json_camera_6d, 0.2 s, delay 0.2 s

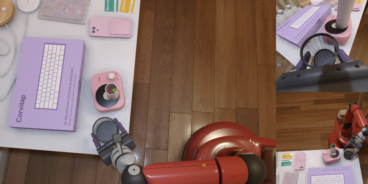R -111 127 943, -45 -52 72, 83 -54 13, 80. Camera 996, 1 -24 -97
{"arm": {"position": [-0.111, 0.127, 0.943], "rotation": [-0.319, -0.661, -0.680, 0.833, -0.537, 0.132], "gripper": 0.080}}

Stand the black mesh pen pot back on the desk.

{"arm": {"position": [-0.111, 0.128, 0.943], "rotation": [-0.320, -0.661, -0.679, 0.833, -0.538, 0.131], "gripper": 0.092}}
